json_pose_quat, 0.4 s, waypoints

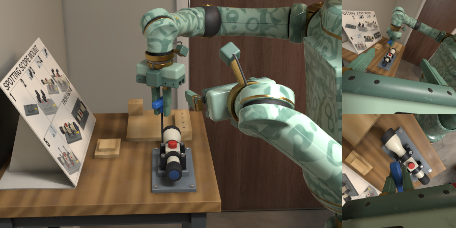R 502 -74 150, -2 -3 -100, -88 48 0, 15. L 396 285 327, 19 -96 -18, -97 -21 10, 110. Base. Camera 510 1241 666, -2 -93 -37, -100 3 -1
{"right": {"position": [0.502, -0.074, 0.150], "rotation": [0.018, 0.512, -0.859, 0.008], "gripper": 0.015}, "left": {"position": [0.396, 0.285, 0.327], "rotation": [0.431, 0.619, -0.455, 0.474], "gripper": 0.110}, "base": [0.000, 0.000, 0.000]}

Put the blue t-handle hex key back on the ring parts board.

{"right": {"position": [0.502, -0.076, 0.166], "rotation": [0.017, 0.540, -0.842, 0.013], "gripper": 0.000}, "left": {"rotation": [0.430, 0.619, -0.455, 0.474]}}
